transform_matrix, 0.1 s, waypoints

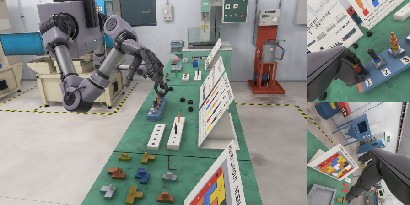R 483 -506 443, 2 -57 -82, 96 -23 19, 96, tips 15 -12 123, 26 105 124, 5 106 125, -16 106 122, -40 102 103. L 370 392 66, -1 1 -100, -100 0 1, 26, tips 16 -27 124, 22 -68 125, 5 -68 125, -11 -40 59, -27 -38 55. Base. Camera 670 -1210 666, -20 90 -38, 98 19 -6
right matrix: 0.295 0.955 0.024 0.483 0.786 -0.229 -0.574 -0.506 -0.543 0.188 -0.819 0.443; gripper: 0.096; thumb: 0.015 -0.012 0.123; index: 0.026 0.105 0.124; middle: 0.005 0.106 0.125; ring: -0.016 0.106 0.122; little: -0.040 0.102 0.103
left matrix: -0.002 -1.000 -0.007 0.370 -1.000 0.001 0.012 0.392 -0.012 0.007 -1.000 0.066; gripper: 0.026; thumb: 0.016 -0.027 0.124; index: 0.022 -0.068 0.125; middle: 0.005 -0.068 0.125; ring: -0.011 -0.040 0.059; little: -0.027 -0.038 0.055
base: 0.000 0.000 0.000

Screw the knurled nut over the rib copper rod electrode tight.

right matrix: 0.293 0.956 0.025 0.483 0.791 -0.228 -0.568 -0.506 -0.537 0.186 -0.823 0.443
left matrix: -0.625 -0.780 -0.004 0.370 -0.780 0.625 0.005 0.394 -0.001 0.006 -1.000 0.067; gripper: 0.011; thumb: 0.017 -0.042 0.120; index: 0.021 -0.059 0.124; middle: 0.005 -0.061 0.123; ring: -0.012 -0.042 0.056; little: -0.027 -0.039 0.052
base: 0.000 -0.001 0.000
